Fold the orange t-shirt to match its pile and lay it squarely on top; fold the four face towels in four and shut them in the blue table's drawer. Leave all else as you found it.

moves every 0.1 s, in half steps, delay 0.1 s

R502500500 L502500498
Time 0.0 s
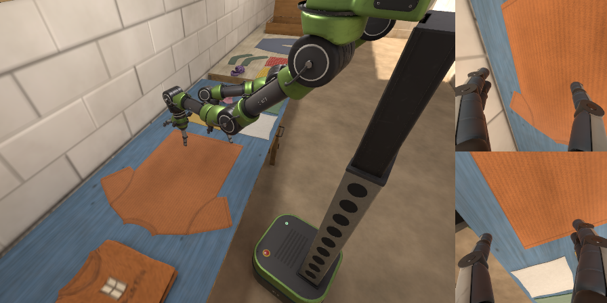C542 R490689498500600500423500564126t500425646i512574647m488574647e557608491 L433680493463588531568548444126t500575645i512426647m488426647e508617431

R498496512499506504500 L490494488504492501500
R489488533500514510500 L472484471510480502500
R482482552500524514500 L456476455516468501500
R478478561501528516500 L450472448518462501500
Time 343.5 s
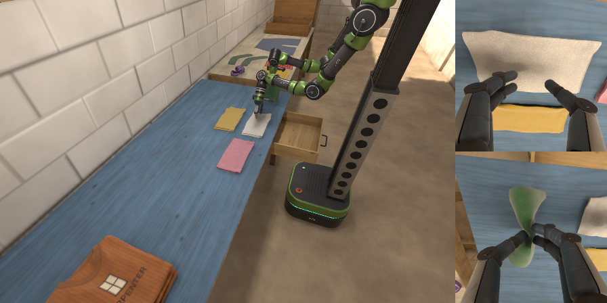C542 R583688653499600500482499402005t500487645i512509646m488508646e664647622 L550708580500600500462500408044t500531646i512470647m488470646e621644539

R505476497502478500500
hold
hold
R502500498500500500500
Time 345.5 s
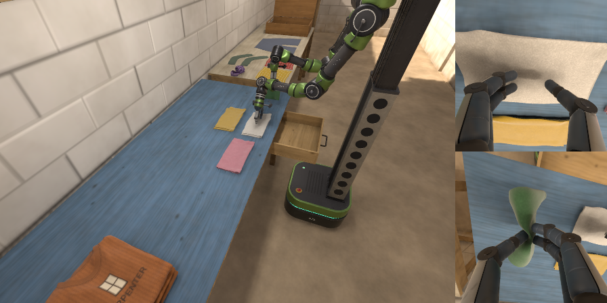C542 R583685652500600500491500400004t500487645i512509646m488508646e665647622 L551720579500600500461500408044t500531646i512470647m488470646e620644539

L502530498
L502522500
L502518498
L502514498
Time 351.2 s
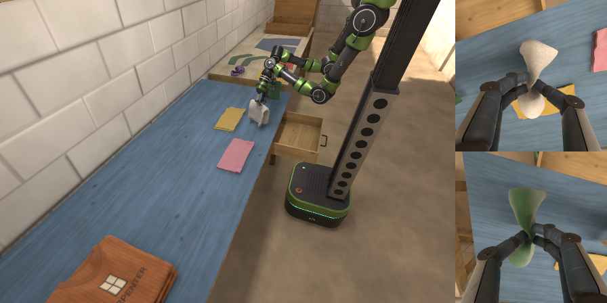C542 R583685652500600500491500400004t500487645i512509646m488508646e665647622 L554686578500600500427500431004t500511643i512489646m488490646e629647532

L504498499
hold
hold
hold
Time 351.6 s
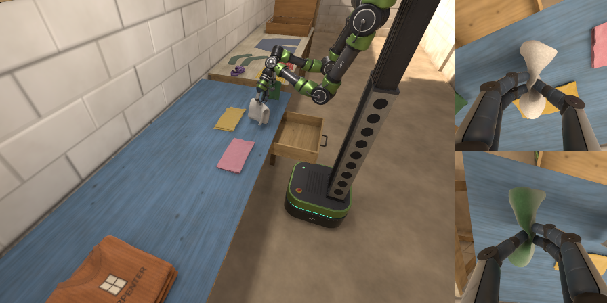C542 R583685652500600500491500400004t500487645i512509646m488508646e665647622 L554685578500600500426500433004t500510643i512489646m488490646e629647532

hold
hold
L502500498
hold
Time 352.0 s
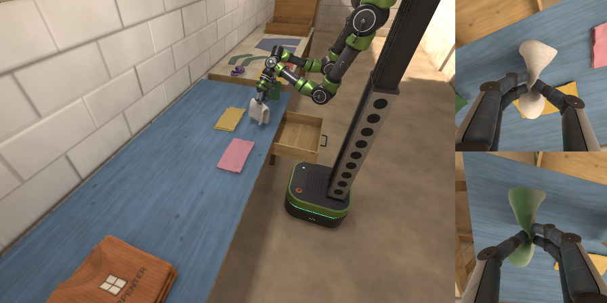C542 R583685652500600500491500400004t500487645i512509646m488508646e665647622 L554685578500600500426500433004t500510643i512489646m488490646e629647532

hold
hold
hold
hold
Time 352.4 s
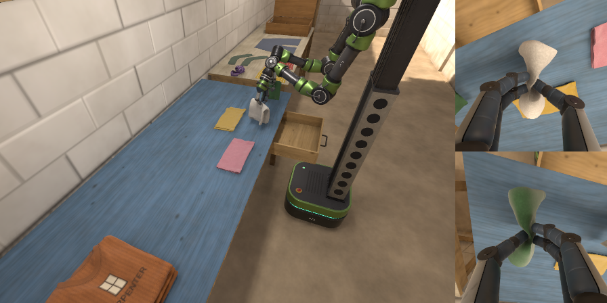C542 R583685652500600500491500400004t500487645i512509646m488508646e665647622 L554685578500600500426500433004t500511643i512489646m488490646e629647532

hold
hold
hold
R515500484502486500500 L519500495500512502500
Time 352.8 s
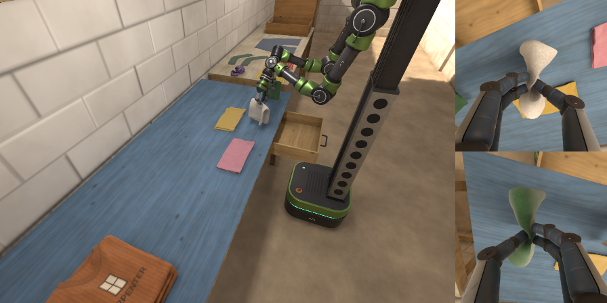C542 R583685652500600500491500400004t500487645i512509646m488508646e665647622 L554685578500600500426500433004t500511643i512489646m488490646e629647532

R527500470502474502500 L534500489499522504500
R537500457503464505500 L547500485501532504500
R540500454503464505500 L551500484501534504500
R540500454503462505500 L549502485501534504500
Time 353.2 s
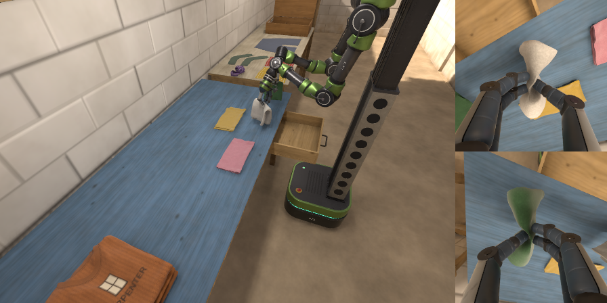C542 R588685646498600501509502400004t500487645i512509646m488508646e674649619 L561685576498600501416499445004t500510643i512489646m488490646e636649526

R537502455504462503500 L549502485501534506500
R537502457503462505500 L547502485501534506500
R539502456503462505500 L549502485501534504500t500490496
R539502456503462505500 L549502485501534504500
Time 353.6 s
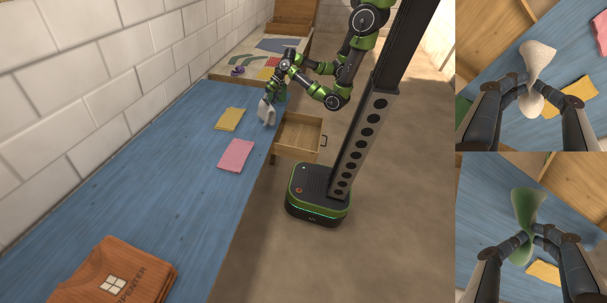C542 R594685639495600503531504405004t500488644i512509646m488508646e686650618 L568685573495600502407496463003t500510643i512489646m488490646e645650518

R539502456504462503500 L549502485501534504500
R537502455504462503500 L549502485501534504500
R539502456502462502500 L547502485499532506500
R539506456503462505500 L549506485499534506500
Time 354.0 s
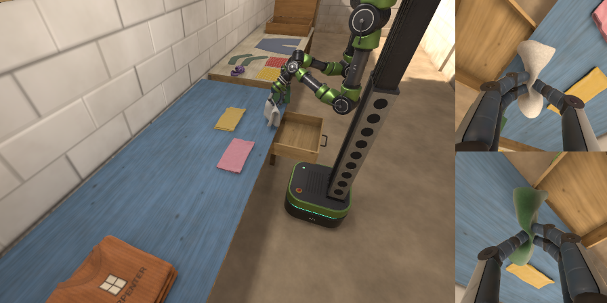C542 R600685631493600504552507415003t500488644i512509646m488508646e697650618 L577685571493600503402493482003t500510643i512489646m488490646e653650509

R539512456505462505500 L551512488499534508500
R539516456507462505500 L550514490499534508500
R539516456507462505500 L550516490500534510500
R539516456507464505500 L550516490498534510500
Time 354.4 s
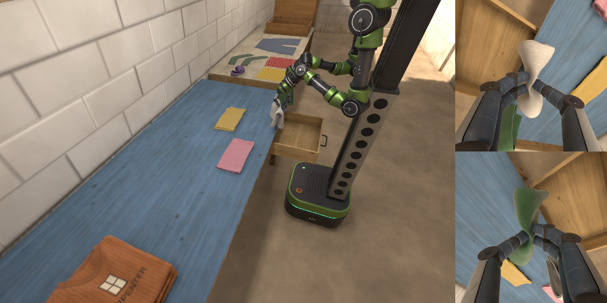C542 R607687623489599506569512429003t500488644i512509646m488507646e709648621 L585687569488599504401488503003t500510643i512489646m488490646e660648498

R539516456507464505500 L550516490498534510500
R539516456507462505500 L550516490499534508500
R539518456507462505500 L550516490501534508500
R539518456507462505500 L550516490499536508500
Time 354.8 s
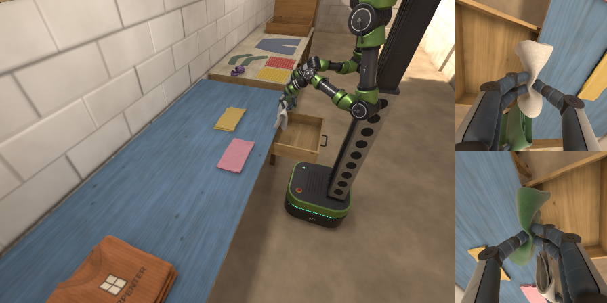C542 R614690616484598508583517447003t500488644i512509646m488507646e719645627 L594689567484599506404483523003t500510643i512489646m488490646e664644487

R537516457507464505500 L548516489499534508500
R525512470505474505500 L533512493499524506500
R513506484502486502500
hold
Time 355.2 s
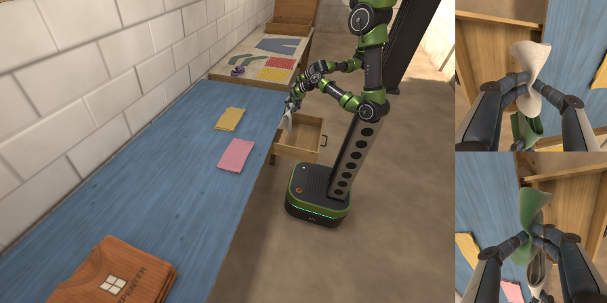C542 R618691610480598508590521462003t500488644i512509646m488507646e724642633 L600691566481598508410479538003t500510643i512489646m488490646e666640478

R500502500
hold
hold
hold
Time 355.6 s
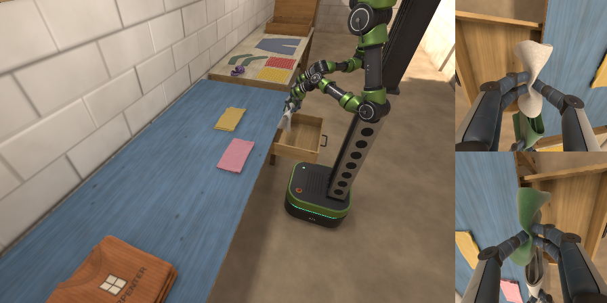C542 R618691610480598508590521462003t500488644i512509646m488507646e724642633 L600691566481598508410479538003t500510643i512489646m488490646e666640478

hold
R500504500
hold
L500502500
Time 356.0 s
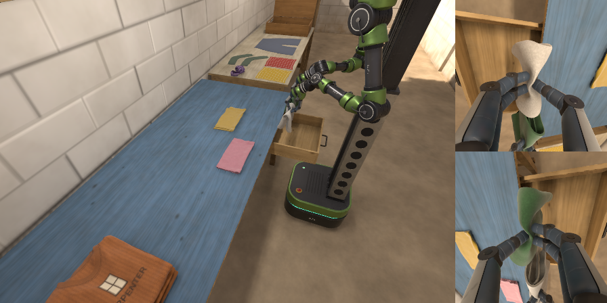C542 R618692610481598508590521462003t500488644i512509646m488507646e724642633 L600691566481598508410480538003t500510643i512489646m488490646e666640478

hold
hold
hold
hold
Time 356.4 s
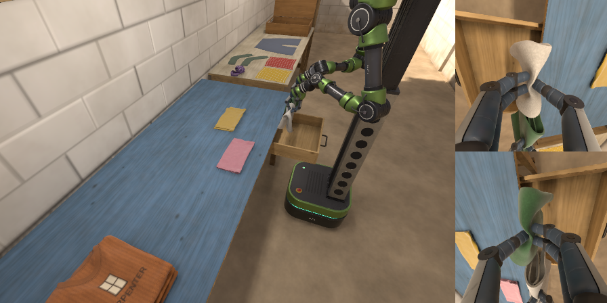C542 R618692610481598508590521462003t500488644i512509646m488507646e724642633 L600691566481598508410480538003t500510643i512489646m488490646e666640479

L500502500
hold
hold
hold
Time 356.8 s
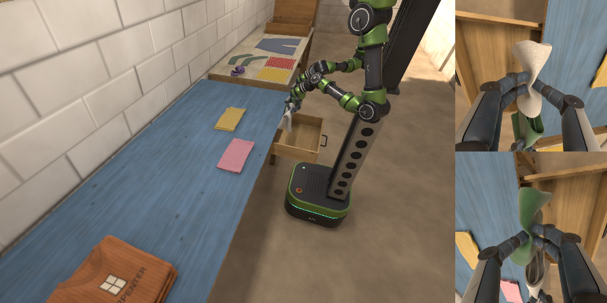C542 R618692610481598508590521462003t500488644i512509646m488507646e724642633 L600691566481598508410480538003t500510643i512489646m488490646e666640479

hold
hold
hold
hold
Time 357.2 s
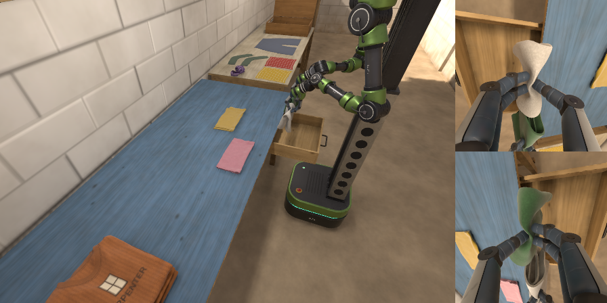C542 R618692610481598508590521462003t500488644i512509646m488507646e724642633 L600691566481598508410480538003t500510643i512489646m488490646e666640479

hold
hold
hold
hold
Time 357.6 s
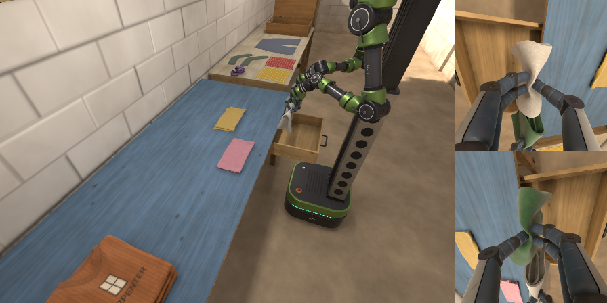C542 R618692610481598508590521462003t500488644i512509646m488507646e724642633 L600691566481598508410480538003t500510643i512489646m488490646e666640479

hold
hold
hold
hold
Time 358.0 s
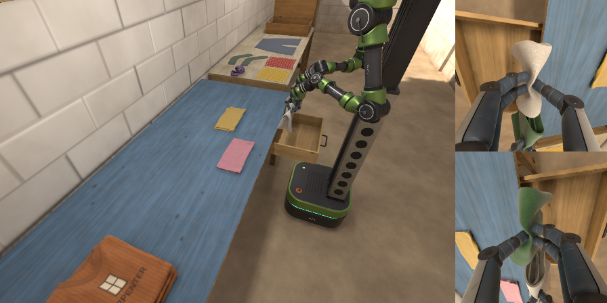C542 R618692610481598508590521462003t500488644i512509646m488507646e724642633 L600691566481598508410480538003t500510643i512489646m488490646e666640479

hold
hold
hold
hold
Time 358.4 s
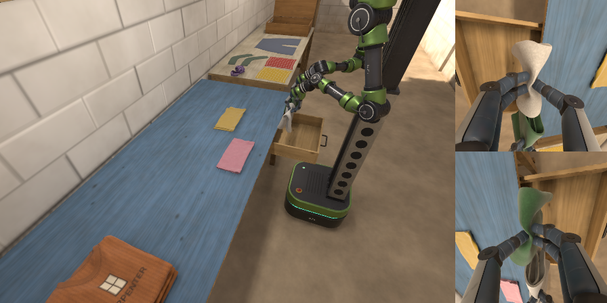C542 R618692610481598508590521462003t500488644i512509646m488507646e724642633 L600691566481598508410480538003t500510643i512489646m488490646e666640479

hold
R513504496 L513504496
R524506490 L526508490500500502500
R532510487502500502500 L535512485502500502500
R535514485 L535514485502500502500
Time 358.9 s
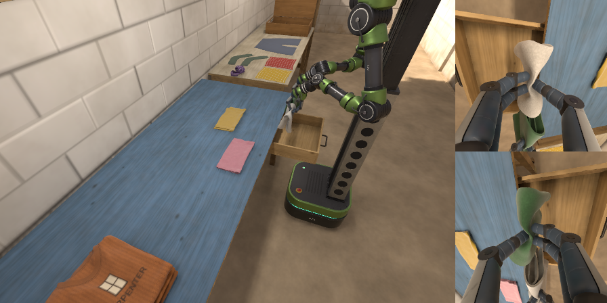C542 R621692609480598508590521462003t500488644i512509646m488507646e725641636 L603692565480598508410479538003t500510643i512489646m488490646e665639475

R530518487501500504500 L530518487502500502500
R526520490 L526520490
R519522493501500504500 L517522493501500504500
R511522496 L511522496
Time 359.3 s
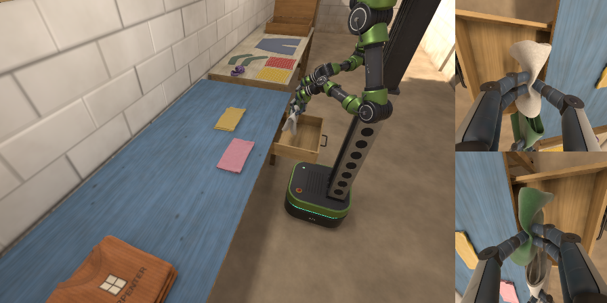C542 R626695607478597509589524462003t500488644i512509646m488507646e726639642 L608695563479597509410477537003t500510643i512489646m488490646e661637470

R507526497501498504500 L506526499501502504500
R502530498501498504500 L504530499501502504500
R500536500503498505500 L502534500503500507500
R500540500503500507500 L500540500503500507500
